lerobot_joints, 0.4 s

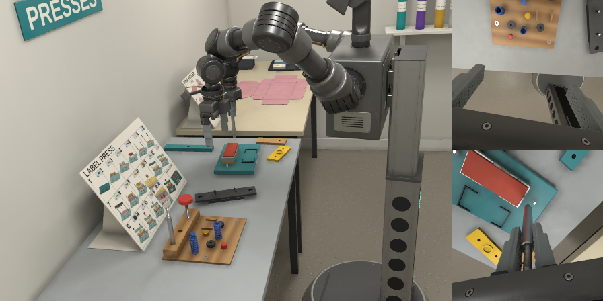R joints 105 13 -124 68 -66 24 88, 638 -196 980, 0 0 -100, 85 -52 0, 15. L joints -17 136 19 118 -62 35 142, 415 434 1168, 0 0 -100, 0 -100 0, 110. Torso joints 766. Base. Camera -193 1670 1759, 39 -82 -43, -92 -38 -9
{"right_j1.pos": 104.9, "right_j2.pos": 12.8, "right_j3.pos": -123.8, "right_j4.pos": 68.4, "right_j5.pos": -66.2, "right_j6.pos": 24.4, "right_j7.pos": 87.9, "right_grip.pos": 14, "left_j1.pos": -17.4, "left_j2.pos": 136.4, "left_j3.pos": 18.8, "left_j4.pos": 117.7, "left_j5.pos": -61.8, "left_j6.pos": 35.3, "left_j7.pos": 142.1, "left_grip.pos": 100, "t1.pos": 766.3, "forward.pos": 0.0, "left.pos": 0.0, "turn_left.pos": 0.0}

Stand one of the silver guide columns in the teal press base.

{"right_j1.pos": 101.6, "right_j2.pos": 12.8, "right_j3.pos": -126.5, "right_j4.pos": 65.0, "right_j5.pos": -62.4, "right_j6.pos": 23.9, "right_j7.pos": 86.5, "right_grip.pos": 0, "left_j1.pos": -17.3, "left_j2.pos": 136.4, "left_j3.pos": 18.8, "left_j4.pos": 117.7, "left_j5.pos": -61.9, "left_j6.pos": 35.4, "left_j7.pos": 142.0, "left_grip.pos": 100, "t1.pos": 765.9, "forward.pos": 0.0, "left.pos": 0.0, "turn_left.pos": 0.0}
